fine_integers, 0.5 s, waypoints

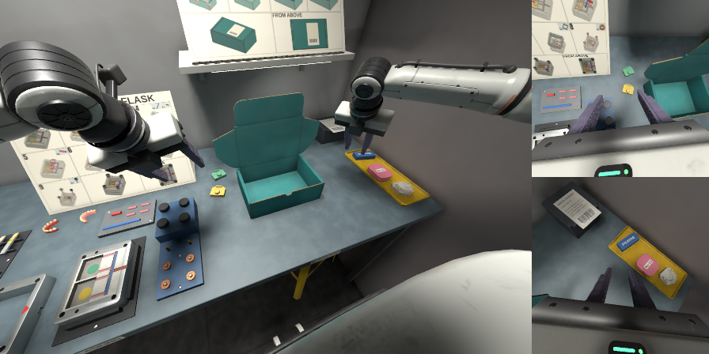R 488 -495 916, 19 -42 -89, -87 -49 4, 41. L 516 34 975, 48 -21 -85, -5 -98 21, 80. Base. Head -22 44. Camera 146 -31 1253, 67 -27 -69, -38 -93 0
48806,-49504,91589,24265,-14102,5623,4086,51631,3368,97460,28319,21,7388,7964,0,0,0,-3892,7664

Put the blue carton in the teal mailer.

49855,-57868,89286,19055,-19097,5104,4486,51638,3373,97469,28340,32,7373,7964,-7,1,0,-3888,7658
